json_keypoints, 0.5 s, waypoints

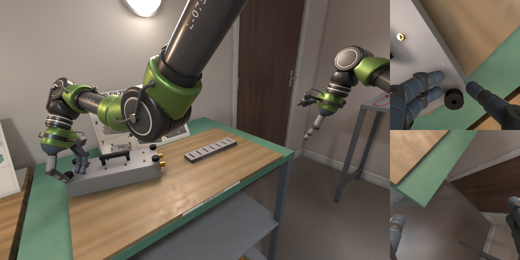R 393 -221 146, 67 -7 -74, 62 -48 62, 126, tips 0 -75 146, 12 74 147, -12 74 147. L 510 587 90, 0 0 -100, -74 67 0, 28, tips 0 23 145, 12 -22 146, -12 -23 147. Base. Camera -71 411 404, 86 -34 -38, -39 -92 -6
{"right": {"points": [311.8, -212.9, 234.4, 347.1, -186.3, 101.1, 438.3, -256.3, 191.2], "thumb": [0.0, -74.9, 145.6], "index": [11.5, 73.7, 146.7], "middle": [-11.5, 73.7, 146.7]}, "left": {"points": [509.3, 587.5, 209.9, 492.0, 603.4, 89.7, 527.8, 571.2, 90.0], "thumb": [0.0, 22.7, 145.1], "index": [11.5, -21.9, 146.3], "middle": [-11.5, -23.1, 146.9]}, "base": [0.0, 0.0, 0.000]}

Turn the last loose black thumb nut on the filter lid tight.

{"right": {"points": [313.5, -211.6, 234.2, 348.6, -185.0, 100.7, 439.9, -255.0, 190.8], "index": [11.5, 73.6, 146.8], "middle": [-11.5, 73.6, 146.8]}, "left": {"points": [511.4, 612.5, 207.4, 494.0, 627.9, 87.4, 528.8, 597.0, 87.5], "thumb": [0.0, 22.5, 145.6], "index": [11.5, -21.2, 146.8], "middle": [-11.5, -20.0, 146.3]}, "base": [-0.5, -0.1, 0.001]}
